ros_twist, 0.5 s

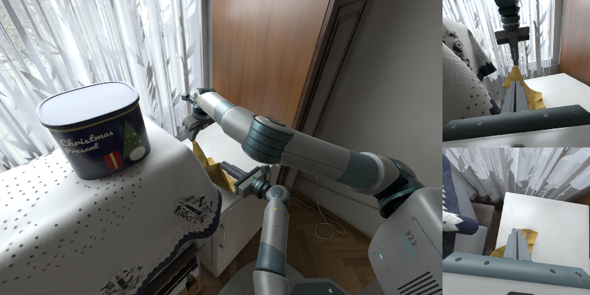R 701 -600 1095, 27 -26 -93, -70 -71 0, 2. L 560 -433 1089, 65 -74 -17, -75 -66 -1, 2. Camera 603 170 1731, -4 -74 -67, -100 3 2

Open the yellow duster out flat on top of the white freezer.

right_twist: {linear: {x: 0.079, y: -0.059, z: 0.157}, angular: {x: -0.01, y: -0.01, z: -0.16}}
right_gripper: {position: 0.001}
left_twist: {linear: {x: 0.019, y: 0.023, z: 0.167}, angular: {x: -0.10, y: -0.08, z: 0.07}}
left_gripper: {position: 0.006}
